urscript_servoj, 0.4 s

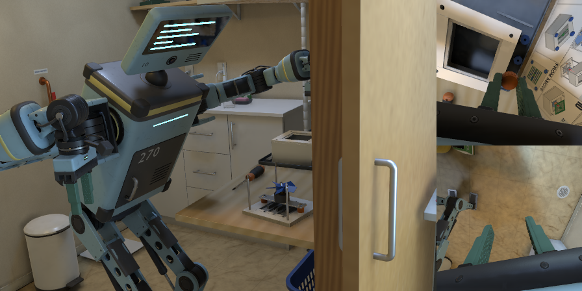R joints 127 103 -72 129 105 -109 5, 290 -473 172, 0 0 -100, 39 -92 0, 50. L joints 134 76 -85 92 -86 108 -65, 467 511 180, -1 0 -100, 99 13 -1, 24. Torso joints 356. Base. Camera 1098 -1105 542, -54 80 -26, 83 55 -7
servoj([2.2181, 1.8051, -1.2579, 2.2547, 1.8272, -1.9105, 0.0888]) # right
rq_move(138) # right
servoj([2.3400, 1.3224, -1.4917, 1.6064, -1.5025, 1.8813, -1.1397]) # left
rq_move(200) # left
set_torso([0.356])
set_base([0.000, 0.000, 0.0000])

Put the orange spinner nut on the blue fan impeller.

servoj([2.4652, 1.2138, -1.6010, 1.8443, -1.3596, 1.8352, -0.2618]) # left
rq_move(255) # left
set_base([0.000, 0.000, 0.0001])
